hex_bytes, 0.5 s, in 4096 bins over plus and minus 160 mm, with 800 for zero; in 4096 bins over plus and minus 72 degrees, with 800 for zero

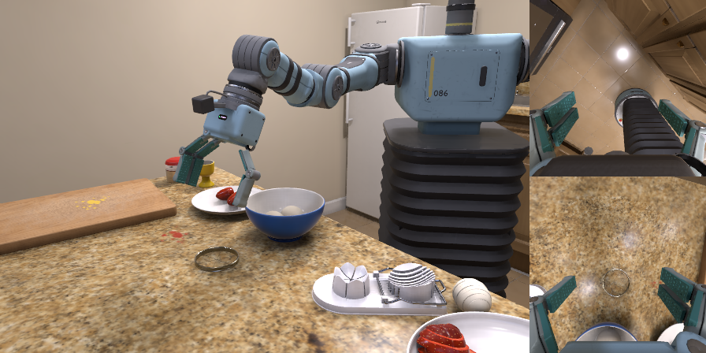R -94 223 629, -35 89 -28, -73 -7 68, 120. L 589 297 550, 0 100 0, -98 0 19, 120. Camera 1260, -1 30 95, 100 3 0

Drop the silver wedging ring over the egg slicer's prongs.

64C7EBB398068078012F98007FF800800800800000
